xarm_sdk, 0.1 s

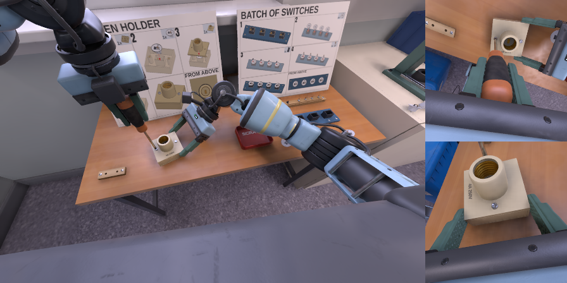R 493 71 27, -31 76 -57, 93 38 0, 86. L 466 136 183, 0 -1 -100, 26 -97 1, 29. Camera 224 -9 425, 54 -7 -84, -13 -99 0
right.set_servo_cartesian([492.5, 71.0, 26.9, 180.0, -54.9, 112.1])
right.set_gripper_position(661)
left.set_servo_cartesian([465.5, 136.1, 182.9, 179.5, 0.1, 15.0])
left.set_gripper_position(223)

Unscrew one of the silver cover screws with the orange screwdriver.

right.set_servo_cartesian([492.6, 71.1, 27.0, 179.9, -55.0, 112.2])
right.set_gripper_position(597)
left.set_servo_cartesian([466.6, 136.0, 178.9, 179.8, 0.5, 44.0])
left.set_gripper_position(2)
